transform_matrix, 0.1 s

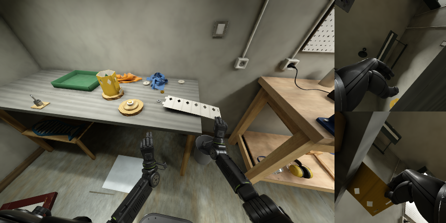R 650 -210 799, 100 -1 5, -5 0 100, 0, tips 14 36 103, 20 44 105, 5 42 105, -8 34 51, -18 33 46. L 463 157 801, 95 29 14, 13 4 -99, 26, tips 12 -20 104, 20 -59 106, 5 -59 105, -8 -34 56, -18 -33 50. Base. Head 9 42. Camera 135 13 1289, 73 12 -67, 16 -99 0
right matrix: 0.013 -0.055 0.998 0.650 1.000 0.001 -0.013 -0.210 0.000 0.999 0.055 0.799; gripper: 0.000; thumb: 0.014 0.036 0.103; index: 0.020 0.044 0.105; middle: 0.005 0.042 0.105; ring: -0.008 0.034 0.051; little: -0.018 0.033 0.046
left matrix: 0.296 0.133 0.946 0.463 -0.955 0.039 0.294 0.157 0.002 -0.990 0.139 0.801; gripper: 0.026; thumb: 0.012 -0.020 0.104; index: 0.020 -0.059 0.106; middle: 0.005 -0.059 0.105; ring: -0.008 -0.034 0.056; little: -0.018 -0.033 0.050
base: 0.000 0.000 0.000
head: 0.156 0.734

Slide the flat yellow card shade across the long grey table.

right matrix: -0.031 -0.112 0.993 0.622 0.999 0.019 0.034 -0.208 -0.023 0.994 0.111 0.804; thumb: 0.022 0.078 0.066; index: 0.014 0.021 0.090; middle: 0.002 0.018 0.086; ring: -0.008 0.034 0.049; little: -0.017 0.033 0.044
left thumb: 0.012 -0.020 0.105; index: 0.020 -0.059 0.105
head: 0.155 0.734
